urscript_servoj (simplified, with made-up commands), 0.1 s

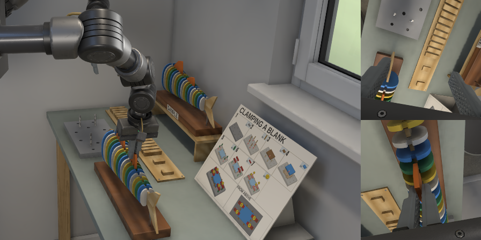R joints 99 3 -127 85 -39 18 -113, 527 -7 176, -10 26 -96, -94 -33 0, 5. L joints 131 36 -130 136 -70 4 117, 428 324 345, 16 20 -97, 87 43 24, 84. Torso joints 834. Base. Camera 544 -1387 835, 8 93 -37, 100 -6 7
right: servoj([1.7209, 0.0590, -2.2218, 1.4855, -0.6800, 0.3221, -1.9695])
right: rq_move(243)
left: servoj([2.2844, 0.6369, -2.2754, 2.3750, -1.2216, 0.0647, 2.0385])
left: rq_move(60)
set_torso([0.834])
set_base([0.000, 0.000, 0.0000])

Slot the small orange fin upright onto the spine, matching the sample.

right: servoj([1.6971, 0.0517, -2.2299, 1.4701, -0.6714, 0.3073, -1.9780])
right: rq_move(255)
left: servoj([2.2848, 0.6374, -2.2756, 2.3759, -1.2216, 0.0644, 2.0388])
set_base([0.000, 0.000, 0.0002])
